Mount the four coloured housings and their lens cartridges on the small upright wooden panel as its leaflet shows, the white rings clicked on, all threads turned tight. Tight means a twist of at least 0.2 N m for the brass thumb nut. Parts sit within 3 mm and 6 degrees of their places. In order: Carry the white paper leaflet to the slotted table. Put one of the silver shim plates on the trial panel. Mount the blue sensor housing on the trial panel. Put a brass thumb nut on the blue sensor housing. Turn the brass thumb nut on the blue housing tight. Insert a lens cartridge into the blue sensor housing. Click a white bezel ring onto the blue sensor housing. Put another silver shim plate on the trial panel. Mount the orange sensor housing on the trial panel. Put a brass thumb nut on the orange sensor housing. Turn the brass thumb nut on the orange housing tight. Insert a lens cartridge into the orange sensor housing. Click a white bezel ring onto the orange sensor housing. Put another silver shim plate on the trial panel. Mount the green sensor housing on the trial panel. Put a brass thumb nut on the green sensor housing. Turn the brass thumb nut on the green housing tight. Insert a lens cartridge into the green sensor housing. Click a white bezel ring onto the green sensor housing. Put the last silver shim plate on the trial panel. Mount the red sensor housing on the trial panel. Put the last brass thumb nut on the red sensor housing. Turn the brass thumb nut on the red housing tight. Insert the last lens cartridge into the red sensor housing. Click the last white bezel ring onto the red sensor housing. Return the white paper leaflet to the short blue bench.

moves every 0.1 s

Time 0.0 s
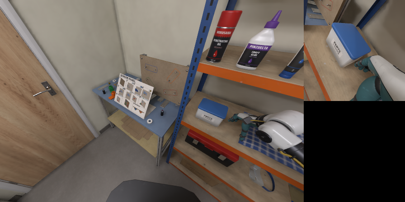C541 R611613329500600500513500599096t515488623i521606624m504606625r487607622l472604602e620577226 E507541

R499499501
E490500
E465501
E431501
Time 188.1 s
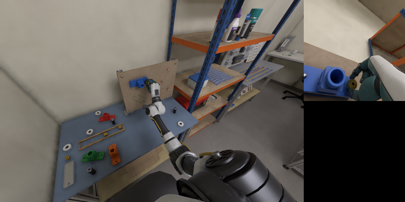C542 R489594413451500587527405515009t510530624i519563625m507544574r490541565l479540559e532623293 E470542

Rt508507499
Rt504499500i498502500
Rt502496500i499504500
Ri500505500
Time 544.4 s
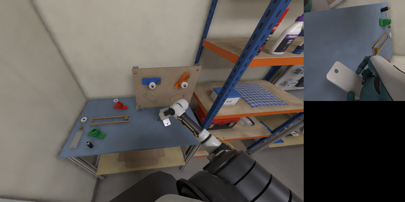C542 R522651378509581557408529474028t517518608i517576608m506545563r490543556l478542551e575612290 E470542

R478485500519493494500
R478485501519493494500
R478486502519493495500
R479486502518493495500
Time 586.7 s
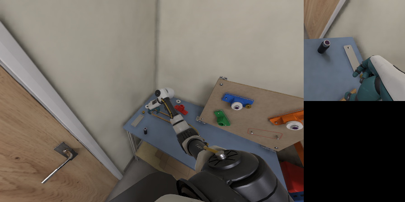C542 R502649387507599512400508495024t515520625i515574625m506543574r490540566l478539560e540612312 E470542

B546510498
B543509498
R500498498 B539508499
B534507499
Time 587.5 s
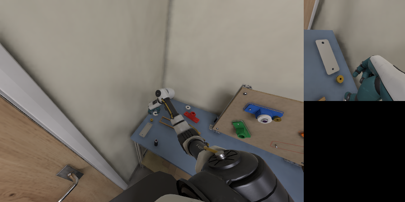C542 R503650386507599512400508495024t515520625i515574625m506543574r490540566l478539560e544612308 E470542

hold
hold
hold
hold
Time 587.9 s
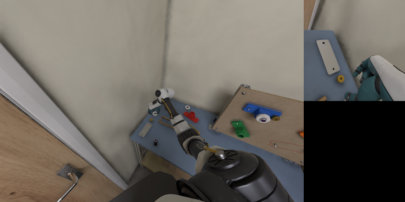C542 R502649386507599512400508495024t515520625i515574625m506543574r490540566l478539560e542612310 E470542

hold
hold
hold
hold
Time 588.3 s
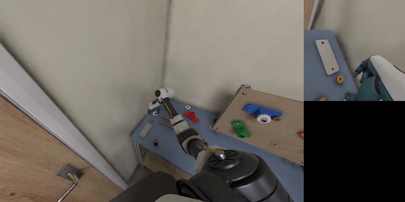C542 R502649386507599512400508495024t515520625i515574625m506543574r490540566l478539560e542612309 E470542

R494497498496502503500
R488497498492504506500
R486502497491505506500
R490509496493504504500
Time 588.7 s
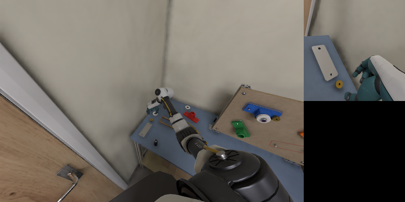C542 R498650386502600503400502499024t515520625i515574625m506543574r490540566l478539560e541610311 E470542

R494508496496502502500
hold
hold
hold
hold
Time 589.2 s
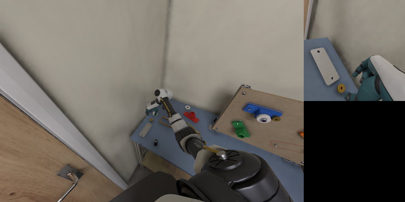C542 R497652385500600500400500501024t515520625i515574625m506543574r490540566l478539560e540610311 E470542

R499515499
R499531500501500501500
R499539499
R499533499
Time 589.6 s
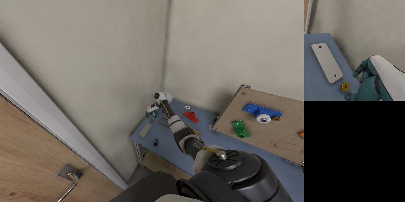C542 R497662385499600500400499501024t515520625i515574625m506543574r490540566l478539560e538611311 E470542

R499524498
R499514498
R500506499
hold
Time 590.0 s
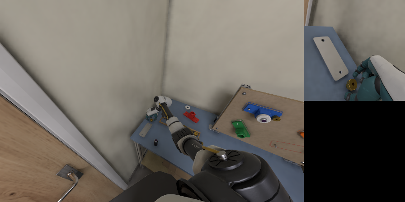C542 R497669385499600500400499501024t515520625i515574625m506543574r490540566l478539560e536611311 E470542

hold
hold
Rt500507500i500496501
hold
Rt500506500i500496500
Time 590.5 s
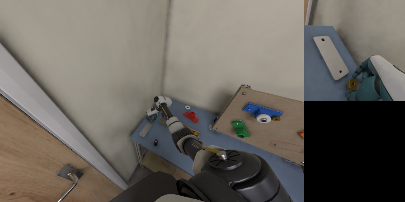C542 R497670385499600501400499501017t515525625i515571626m506543574r490540566l478539560e536611311 E470542

Rt500505500i500493500
Rt500505500
Rt500505500i500494500
Rt499500500i500495500
Rt500509497i501489497m500500499r500500499l501500499
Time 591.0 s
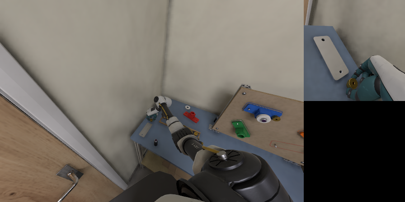C542 R497669385499600501400499501011t515529625i515565626m506543574r490540566l478539560e536611311 E470542

Rt502518494i503481493m500500497r500500497l501500497
Rt503526491i504476490
Rm500500497r500500497l501500497
Rt503526491m500500497r500500497l501500497
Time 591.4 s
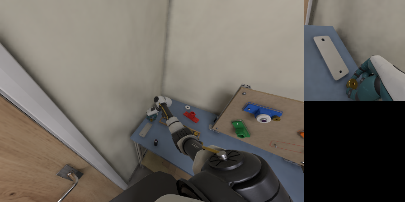C542 R497670385499600500400499501009t515529624i515562625m506544571r490540563l479539557e536611311 E470542

Rm500500497r500500497
Rm500500497r500500497l500500498
Rm500500497r500500497l500500498
R500495499
